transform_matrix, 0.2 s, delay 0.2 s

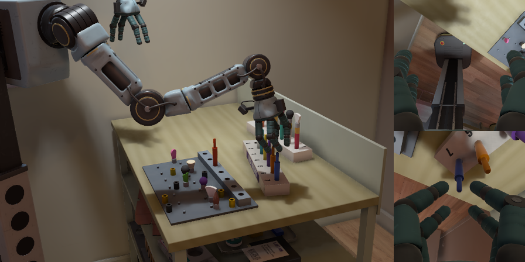R 371 -657 141, 1 -30 -95, 100 1 0, 25, tips 19 -20 131, 19 21 131, -19 20 131, -19 -20 131. L 406 -70 389, 0 0 -100, 0 -100 0, 112, tips 19 66 131, 19 -66 131, -19 -66 131, -19 66 131. Base. Camera -635 -1209 610, 72 60 -35, 62 -78 -5
right matrix: -0.006 1.000 0.006 0.371 0.955 0.007 -0.297 -0.657 -0.297 0.004 -0.955 0.141; gripper: 0.025; thumb: 0.019 -0.020 0.131; index: 0.019 0.021 0.131; middle: -0.019 0.020 0.131; ring: -0.019 -0.020 0.131
left matrix: 1.000 0.001 -0.002 0.406 0.001 -1.000 0.002 -0.070 -0.002 -0.002 -1.000 0.389; gripper: 0.112; thumb: 0.019 0.066 0.131; index: 0.019 -0.066 0.131; middle: -0.019 -0.066 0.131; ring: -0.019 0.066 0.131
base: 0.000 0.000 0.000

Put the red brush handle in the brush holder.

right matrix: -0.164 0.985 0.050 0.368 0.942 0.171 -0.290 -0.555 -0.294 0.000 -0.956 0.147
left matrix: 1.000 0.001 -0.003 0.406 0.001 -1.000 0.002 -0.070 -0.003 -0.002 -1.000 0.390
